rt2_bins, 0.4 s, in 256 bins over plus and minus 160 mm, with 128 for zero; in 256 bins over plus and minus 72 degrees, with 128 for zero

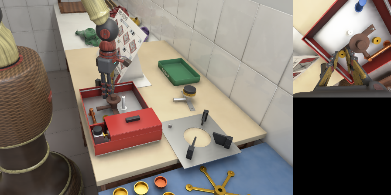R 471 -92 53, -1 0 -100, -43 -90 0, 25. Base. Camera 473 -925 632, 15 80 -58, 99 -15 5

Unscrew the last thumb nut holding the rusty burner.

0 128 127 128 128 127 126 180 128 128 128
